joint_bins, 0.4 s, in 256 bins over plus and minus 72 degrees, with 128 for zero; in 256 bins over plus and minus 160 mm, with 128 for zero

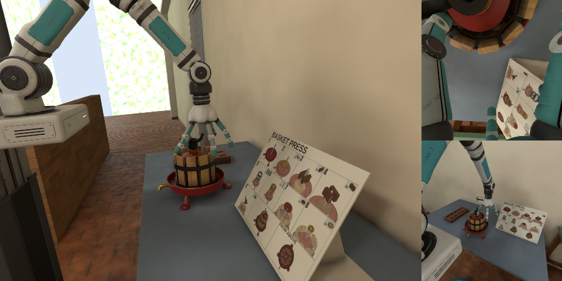R joints 1 35 106 0 39 46, 581 -13 218, 0 0 -100, 68 -74 0, 158, tips 0 -87 148, 113 -37 129, 53 73 146, -53 73 147, -109 -35 133. Torso joints 785. Base. Camera 425 -884 470, 19 95 -26, 97 -22 -7

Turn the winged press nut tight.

117 133 120 128 132 139 255 128 127 127 128 128 128 128 128 128 128 128 128 128 128 128 128 128 128 128
